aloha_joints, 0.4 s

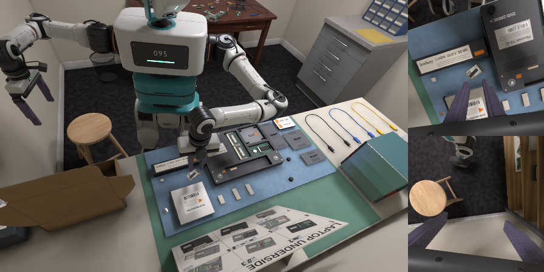R joints 105 116 -94 129 -89 101 -82, 230 -480 977, 0 0 -100, 100 9 0, 128. L joints 77 35 -72 101 -98 103 -104, 455 152 959, -1 0 -100, -22 98 1, 29. Torso joints 384. Base. Camera 851 117 1631, -63 8 -77, 0 100 9
[1.349, 0.617, -1.255, 1.767, -1.706, 1.793, -1.814, 0.23, 1.828, 2.017, -1.644, 2.247, -1.558, 1.760, -1.428, 1.00, 0.384, 0.000, 0.000, 0.000]

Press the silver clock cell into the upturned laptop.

[1.410, 0.314, -1.298, 1.303, -1.779, 1.744, -1.861, 0.23, 1.828, 2.018, -1.645, 2.245, -1.557, 1.760, -1.430, 1.00, 0.384, 0.000, 0.000, 0.000]
